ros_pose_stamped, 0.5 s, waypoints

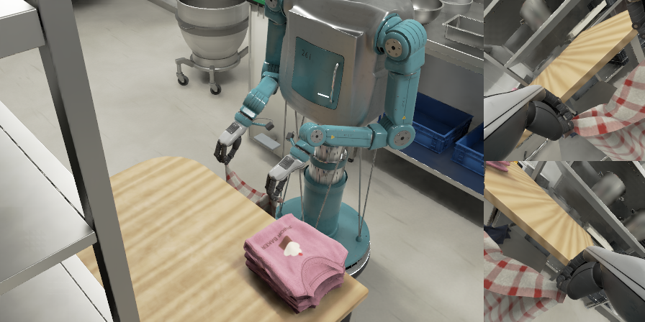R 415 -114 797, 14 -1 -99, 99 -8 14, 0, tips 15 46 122, 20 54 124, 4 55 124. L 413 116 796, 15 0 -99, -99 1 -15, 0, tips 16 -42 123, 22 -57 125, 4 -56 125. Base. Camera 1268 903 1848, -53 -58 -62, -74 67 0
right_pose: {position: {x: 0.4150, y: -0.1141, z: 0.7973}, orientation: {x: 0.733, y: 0.676, z: 0.048, w: 0.054}}
right_gripper: {position: 0.0000}
right_thumb: {thumb_x: 0.0151, thumb_y: 0.0465, thumb_z: 0.1216}
right_index: {index_x: 0.0202, index_y: 0.0536, index_z: 0.1244}
right_middle: {middle_x: 0.0040, middle_y: 0.0550, middle_z: 0.1242}
left_pose: {position: {x: 0.4132, y: 0.1157, z: 0.7960}, orientation: {x: -0.703, y: 0.707, z: -0.053, w: 0.054}}
left_gripper: {position: 0.0000}
left_thumb: {thumb_x: 0.0162, thumb_y: -0.0420, thumb_z: 0.1226}
left_index: {index_x: 0.0224, index_y: -0.0569, index_z: 0.1248}
left_middle: {middle_x: 0.0043, middle_y: -0.0564, middle_z: 0.1246}
base: {forward: 0.0000, left: 0.0000, turn_left: 0.000}

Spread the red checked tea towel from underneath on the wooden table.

right_pose: {position: {x: 0.4149, y: -0.1136, z: 0.8435}, orientation: {x: 0.733, y: 0.676, z: 0.048, w: 0.054}}
right_thumb: {thumb_x: 0.0181, thumb_y: 0.0636, thumb_z: 0.1132}
right_index: {index_x: 0.0198, index_y: 0.0392, index_z: 0.1179}
right_middle: {middle_x: 0.0046, middle_y: 0.0480, middle_z: 0.1210}
left_pose: {position: {x: 0.4125, y: 0.1163, z: 0.8421}, orientation: {x: -0.703, y: 0.707, z: -0.053, w: 0.054}}
left_thumb: {thumb_x: 0.0183, thumb_y: -0.0638, thumb_z: 0.1124}
left_index: {index_x: 0.0198, index_y: -0.0415, index_z: 0.1184}
left_middle: {middle_x: 0.0044, middle_y: -0.0496, middle_z: 0.1214}
base: {forward: 0.0001, left: 0.0001, turn_left: 0.000}
